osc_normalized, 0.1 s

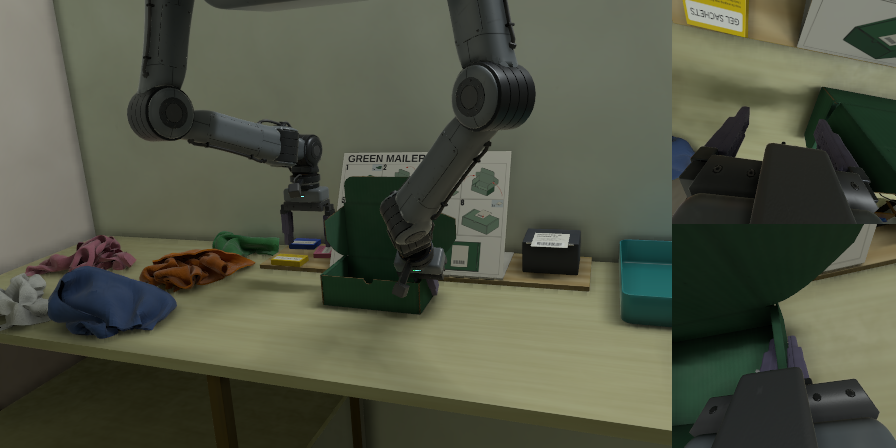R 231 -138 28, 62 2 -78, 2 -100 -1, 13. L 243 149 115, -5 0 -100, 1 -100 0, 94. Base. Camera -991 -504 525, 87 41 -26, 41 -91 -8

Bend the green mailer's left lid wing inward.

[-0.005, -0.001, 0.000, 0.002, 0.000, 0.005, -0.13, 0.036, 0.123, -0.012, 0.004, -0.072, -0.015, -1.00, 0.000, 0.000, 0.000]
